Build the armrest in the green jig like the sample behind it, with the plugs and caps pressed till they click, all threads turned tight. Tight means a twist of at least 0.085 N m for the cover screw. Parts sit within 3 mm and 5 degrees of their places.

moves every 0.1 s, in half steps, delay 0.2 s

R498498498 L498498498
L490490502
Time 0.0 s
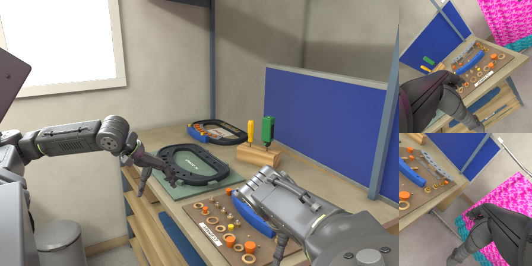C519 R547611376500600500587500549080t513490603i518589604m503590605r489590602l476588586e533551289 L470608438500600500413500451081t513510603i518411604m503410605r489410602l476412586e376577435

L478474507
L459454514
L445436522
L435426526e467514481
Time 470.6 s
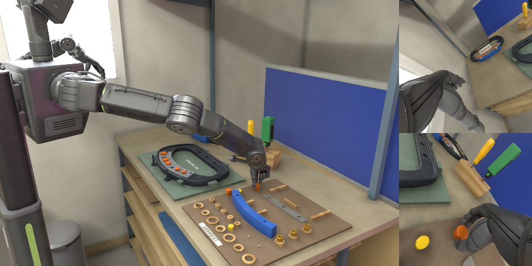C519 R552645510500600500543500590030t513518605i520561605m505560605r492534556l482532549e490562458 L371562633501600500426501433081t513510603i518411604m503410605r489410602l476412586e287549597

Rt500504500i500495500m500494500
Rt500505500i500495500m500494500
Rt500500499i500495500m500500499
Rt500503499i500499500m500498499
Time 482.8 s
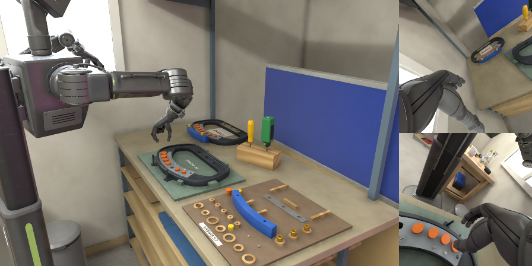C519 R458619573501600504400501492035t513515605i520563605m506563605r492534556l482533550e480545508 L371554633501600500426501433081t513510603i518411604m503410605r489410602l476412586e288541597

R500446496e498450502 L500446498e502448502
R500446496e498448502 L500444498e502446502
R500442496e498444502 L500440498e502442502
R500438496e498440502 L498438496e502438502
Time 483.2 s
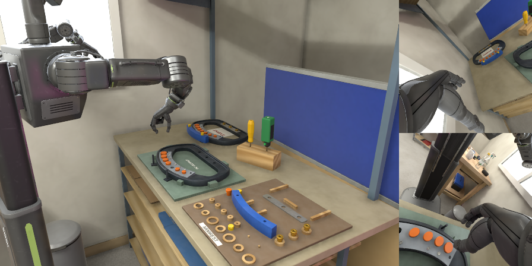C519 R458609573501600504400501492035t513515605i520563605m506563605r492534556l482533550e480536508 L371545633501600500426501433081t513510603i518411604m503410605r489410602l476412586e288533598

R500442496e498444504 L498442496e500440500
R500448498e496448504 L500448496e498442498
R500460498e496460506 L500460496e498450498
hold
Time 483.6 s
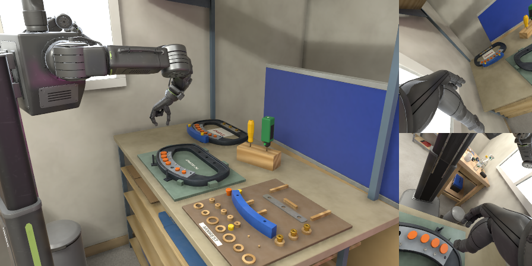C519 R458599573501600504400501492035t513515605i520563605m506563605r492534556l482533550e480527508 L371535633501600500426501433081t513510603i518411604m503410605r489410602l476412586e288524598

hold
hold
hold
hold
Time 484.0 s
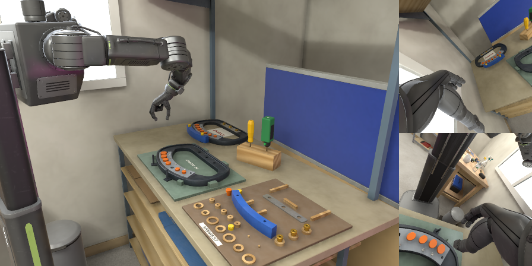C519 R458597573501600504400501492035t513515605i520563605m506563605r492534556l482533550e480524508 L371532633501600500426501433081t513510603i518411604m503410605r489410602l476412586e287520597

R515504479498512500500t499501499
R531510461498526500500
R550514444498538502500
R561518434498546502500
R567518428496550502500
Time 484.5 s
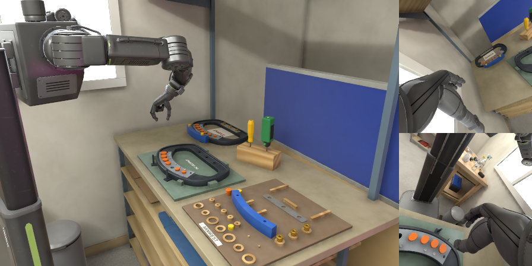C519 R462598569501600503400501502034t512516604i520563605m506563605r492534556l482533550e483524503 L371532633501600500426501433081t513510603i518411604m503410605r489410602l476412586e288520597

R567520428496552502500
R567522428496552502500
R567524428498552502500
R569524427498552502500
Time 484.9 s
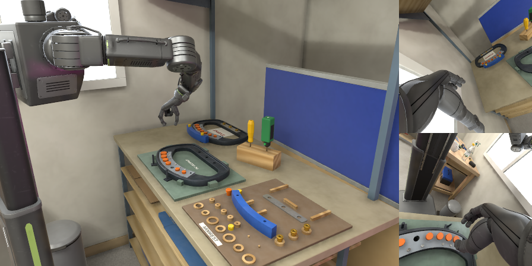C519 R472601558501600501404501528034t512516604i520563605m506563605r492534556l482533550e488524489 L371532633501600500426501433081t513510603i518411604m503410605r489410602l476412586e288520597

R569526427500552500500
R569526425500550500500
R567528424500550500500
R569528427500550500500
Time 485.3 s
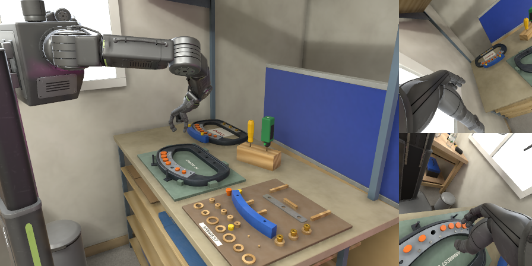C519 R481605549500600500414500551034t512516604i520563605m506563605r492534556l482533550e491524475 L371532633501600500426501433081t513510603i518411604m503410605r489410602l476412586e287520597

R569530427500552500500
R569532429500552500500
R567532426500552500500
R567534426500552498500
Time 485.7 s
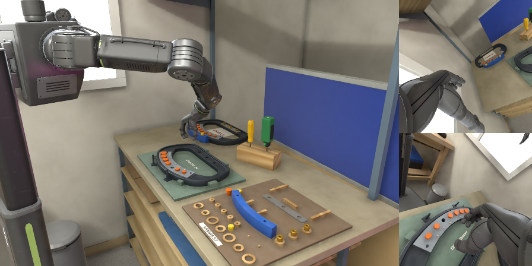C519 R492609538500600500430500572034t512516604i520563605m506563605r492534556l482533550e491526463 L371532633501600500426501433081t513510603i518411604m503410605r489410602l476412586e288520597

R567534426500552498500
R567536426500552498500
R569536429500552500500
R571538427500550500500
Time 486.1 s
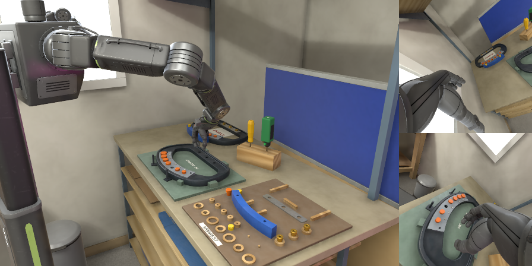C519 R503615527500600500453500588034t512516604i520563605m506563605r492534556l482533550e490528453 L371532633501600500426501433081t513510603i518411604m503410605r489410602l476412586e288520597

R573542423500550500500
R575546419500550498500
R577548417500552498500
R575550419500552498500
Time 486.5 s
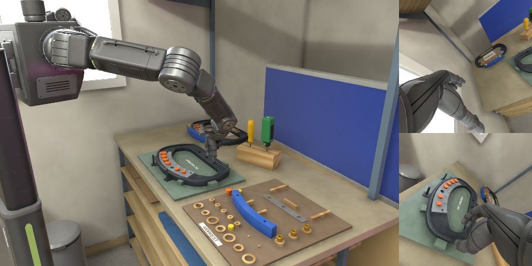C519 R515622515499600500482500598034t512516604i520563605m506563605r492534556l482533550e488531447 L371532633501600500426501433081t513510603i518411604m503410605r489410602l476412586e288520597

R571552425500550498500
R554552442500544498500
R533552461500536498500
R517538479
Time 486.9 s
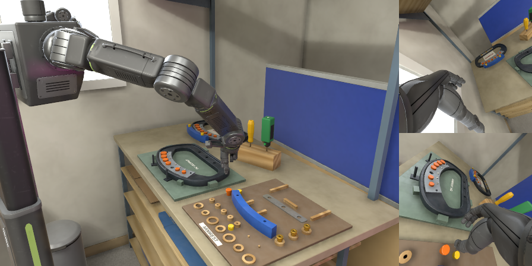C519 R525629504500600500505500600034t512516604i520563605m506563605r492534556l482533550e486536444 L371532633501600500426501433081t513510603i518411604m503410605r489410602l476412586e288520597

hold
R500508496
R498502498500502500500
hold
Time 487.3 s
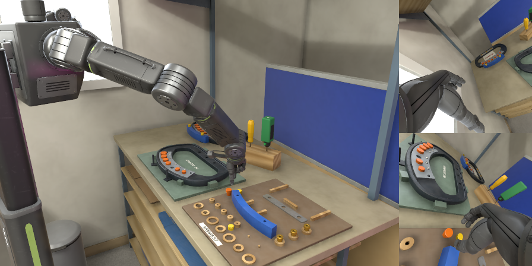C519 R529635501500600500518500598034t512516604i520563605m506563605r492534556l482533550e485540445 L371532633501600500426501433081t513510603i518411604m503410605r489410602l476412586e288520597

hold
R490516502
R484532505
R480544505
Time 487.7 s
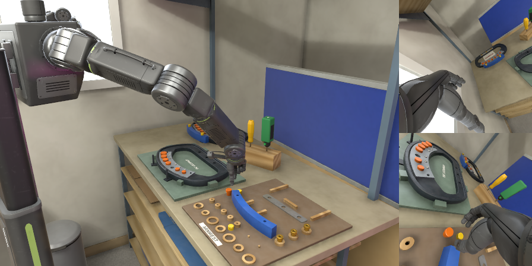C519 R528636501500600500518500598034t512516604i520563605m506563605r492534556l482533550e485540445 L371532633501600500426501433081t513510603i518411604m503410605r489410602l476412586e288520597

R482544505
R486540503
R490534500
R494522500
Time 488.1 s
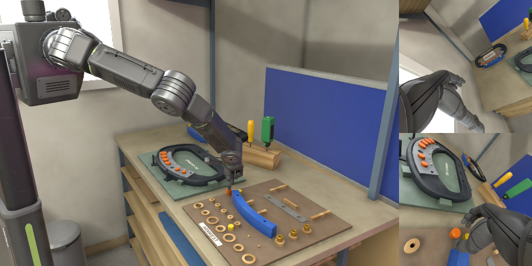C519 R526643502500600500518500598034t512516604i520563605m506563605r492534556l482533550e483545447 L371532633501600500426501433081t513510603i518411604m503410605r489410602l476412586e288520597

hold
R498504498
hold
hold
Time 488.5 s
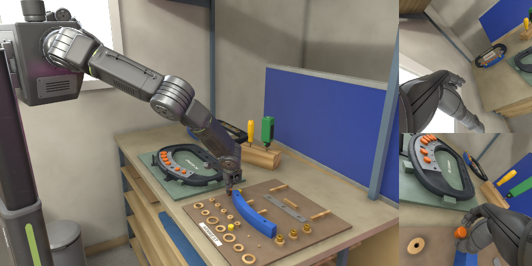C519 R525645502500600500518500598034t512516604i520563605m506563605r492534556l482533550e483547448 L371532633501600500426501433081t513510603i518411604m503410605r489410602l476412586e288520597

hold
hold
hold
R500498502
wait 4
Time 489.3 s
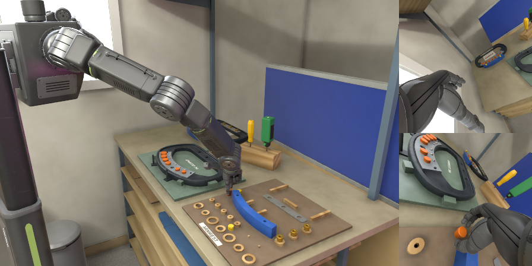C519 R525645502500600500518500598034t512516604i520563605m506563605r492534556l482533550e483548448 L371532633501600500426501433081t513510603i518411604m503410605r489410602l476412586e288520597

Rt500504500i500495500m500496500
hold
Ri500495500m500496500
Rt500503500i500495500m500496500
Rt500503500i500495500m500496500
Ri500495500m500496500
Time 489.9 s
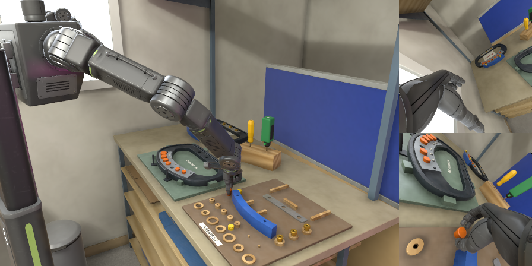C519 R525645502500600500518500598026t512520604i520558605m506559605r492534556l482533550e483548448 L371532633501600500426501433081t513510603i518411604m503410605r489410602l476412586e288520597

Rt500503500i500495500m500496500
Rt500503500i500495500m500496500
Rt500504500i500495500m500496500
Rt500499500i500500499m500496500
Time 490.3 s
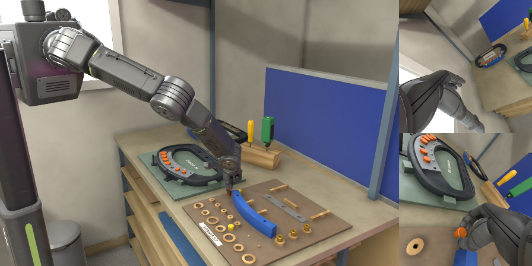C519 R525645502500600500518500598018t512522604i520552606m506554605r492534556l482533550e483548448 L371532633501600500426501433081t513510603i518411604m503410605r489410602l476412586e288520597

Rt500501500i499498499m499500500
Rt501506499i499496499m500499499r500500499l500500499
Rt501511498i499494499m500498499r500500497l500500498
Rt501509498i500495499l501500498
